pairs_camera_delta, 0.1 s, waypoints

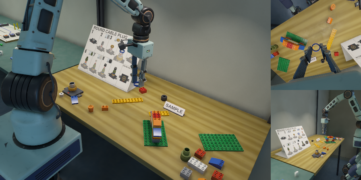R 11 -43 988, -6 85 52, -64 -43 64, 35. Base. Camera 661, 6 -85 -52

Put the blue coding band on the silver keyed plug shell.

position x=-45 y=-20 z=+21 rotation rx=+0.1 ry=-1.7 rz=-1.0 grip=-5 | base forward=+0 left=+0 turn_left=+0.0
